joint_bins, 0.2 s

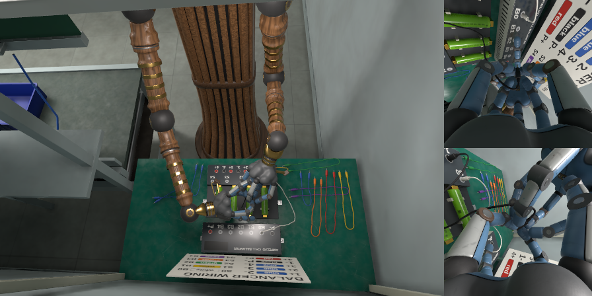R joints 0 35 -29 45 95 -82 -45, 664 175 254, -26 94 -22, 78 34 53, 4, tips 0 -12 161, 116 0 177, 0 12 161, -115 0 177. L joints -31 -7 32 119 25 -71 -121, 653 172 274, 63 -35 -69, 51 86 4, 34, tips 0 27 179, 27 0 179, 0 -27 179, -26 0 179. Torso joints 623. Base. Camera 927 174 1466, -39 -11 -92, -5 99 -10

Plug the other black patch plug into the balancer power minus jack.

128 128 128 128 128 128 128 0 128 128 128 128 128 128 128 128 128 128 128 128 128 128 128 128 128 128 128 36 128 124 128 125 128 128 128 131 128 131 128 128 128 128 128 128
